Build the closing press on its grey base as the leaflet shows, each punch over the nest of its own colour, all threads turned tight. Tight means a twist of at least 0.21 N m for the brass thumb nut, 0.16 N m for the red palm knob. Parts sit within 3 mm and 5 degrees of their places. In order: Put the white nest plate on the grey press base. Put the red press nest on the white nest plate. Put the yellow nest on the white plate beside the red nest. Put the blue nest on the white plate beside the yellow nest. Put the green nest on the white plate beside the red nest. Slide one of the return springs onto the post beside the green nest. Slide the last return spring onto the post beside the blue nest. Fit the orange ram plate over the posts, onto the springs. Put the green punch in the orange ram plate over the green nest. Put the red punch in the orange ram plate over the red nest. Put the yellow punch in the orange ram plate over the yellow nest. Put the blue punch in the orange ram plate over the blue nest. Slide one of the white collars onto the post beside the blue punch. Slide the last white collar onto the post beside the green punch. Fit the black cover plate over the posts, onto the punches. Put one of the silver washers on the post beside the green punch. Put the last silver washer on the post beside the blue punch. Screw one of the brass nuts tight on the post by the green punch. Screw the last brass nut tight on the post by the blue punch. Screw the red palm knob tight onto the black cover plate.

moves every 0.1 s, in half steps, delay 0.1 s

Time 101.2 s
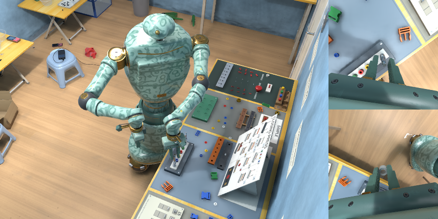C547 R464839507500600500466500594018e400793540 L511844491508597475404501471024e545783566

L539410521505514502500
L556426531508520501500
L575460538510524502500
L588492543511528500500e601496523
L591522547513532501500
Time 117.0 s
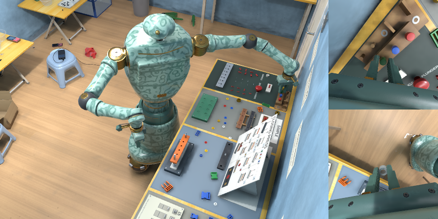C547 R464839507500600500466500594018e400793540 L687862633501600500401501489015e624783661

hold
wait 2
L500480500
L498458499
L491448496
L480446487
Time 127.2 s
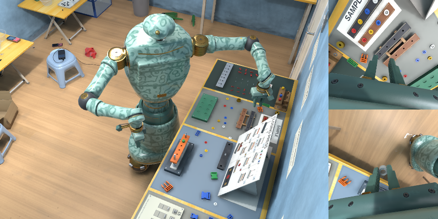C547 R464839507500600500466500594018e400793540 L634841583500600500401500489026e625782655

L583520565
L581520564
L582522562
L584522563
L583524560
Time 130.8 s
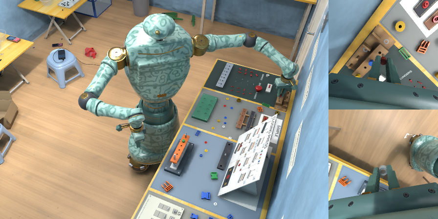C547 R464839507500600500466500594018e400793540 L676850613501600500401501489014e624781661

L418464442
L415472441
L413480440
L414484438
L415484436
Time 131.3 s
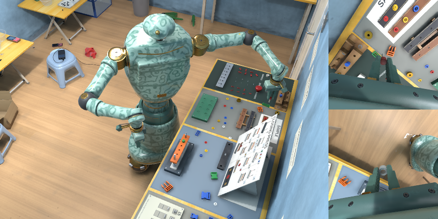C547 R464839507500600500466500594018e400793540 L653842597501600500401501489014e623779664

L415486436
L415488436499500502500
L415488436e508512453
L415488436e506506446
L413488435
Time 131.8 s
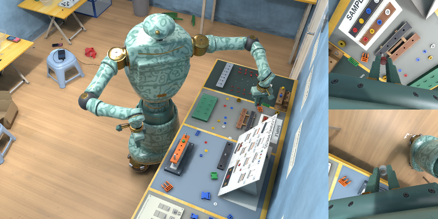C547 R464839507500600500466500594018e400793540 L630839580501600500401501489014e625782654

L415490436
L415492436
L414492438
L414492438
L414492438
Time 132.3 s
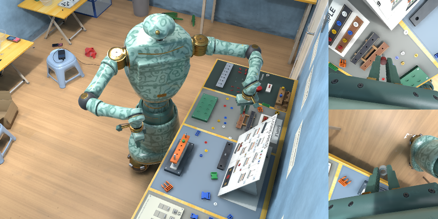C547 R464839507500600500466500594018e400793540 L606837562501600500401501489014e625784634

L414492438
L414494438
L414494438
L414494438
L413494440
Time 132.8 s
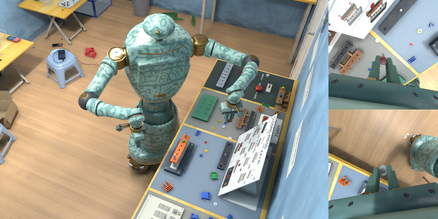C547 R464839507500600500466500594018e400793540 L583835544500600501401500489014e618785611

L412496442
L412496442
L410496441
L411496443
L410496445
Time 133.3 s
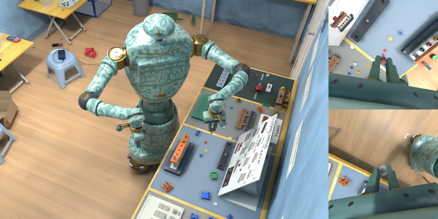C547 R464839507500600500466500594018e400793540 L561834529500600501401501489014e602784589

L408498446
L406500450
L406500454
L410502462
L414504471
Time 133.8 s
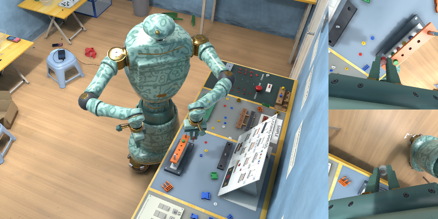C547 R464839507500600500466500594018e400793540 L535834515501600501401501488014e579782573

L437506485
L461508498
L484506502
L495502502
hold
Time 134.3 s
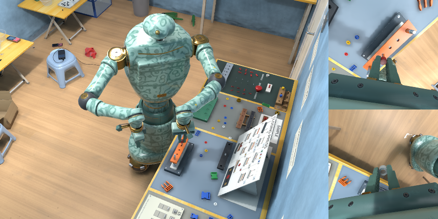C547 R464839507500600500466500594018e400793540 L520836511500600500401500489014e565783568

hold
hold
hold
L502498501
hold
L501498503
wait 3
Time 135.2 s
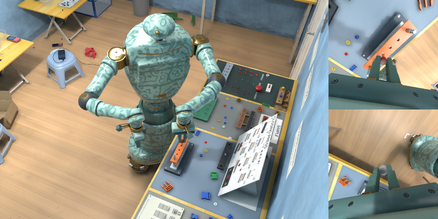C547 R464839507500600500466500594018e400793540 L521836511500600500401500489014e566783568

L499502502
L498504505
L499506508
L499508506
L498508504
L499508502
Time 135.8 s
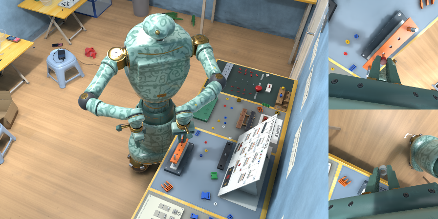C547 R464839507500600500466500594018e400793540 L520837512500600500401500489014e566784569

L499508502
L499508502
L499510502
L499510502
L500510500
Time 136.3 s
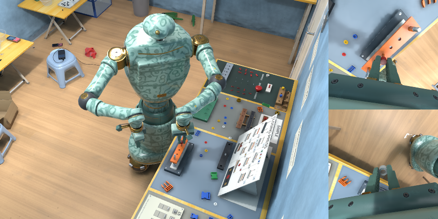C547 R464839507500600500466500594018e400793540 L520840513500600500401500489014e566786569

L500508500
L499508502
L501508503
L502510501
L500510500
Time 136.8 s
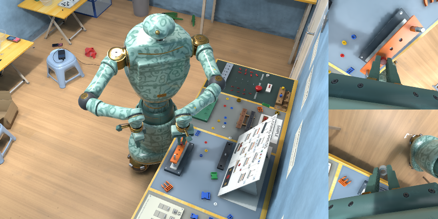C547 R464839507500600500466500594018e400793540 L520843513500600500401500489014e566787569

L500510500
L499508502
L499508502
L500508500
L500506500
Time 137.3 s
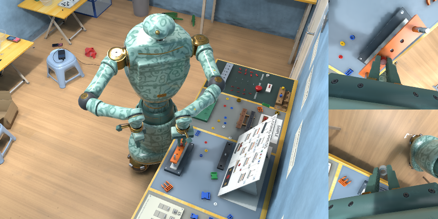C547 R464839507500600500466500594018e400793540 L520846513500600500401500489014e566789569

hold
hold
L500500500
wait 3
L500500500500500500510
L500500500500500500509
